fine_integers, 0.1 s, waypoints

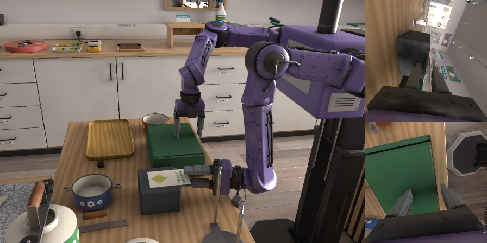R 509 17 94, 1 0 -100, -100 -4 -1, 72. L 552 253 76, 99 -17 0, 0 0 100, 30. Base. Camera 705 1001 603, -16 -89 -42, -99 16 3
50896,1738,9439,-22596,21681,-159,7214,55211,25280,7590,12827,10854,10789,3009,0,0,0

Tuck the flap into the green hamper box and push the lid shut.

50754,1712,8808,-22673,21656,-100,7188,55164,25296,7600,12836,10865,10788,3009,1,0,-1
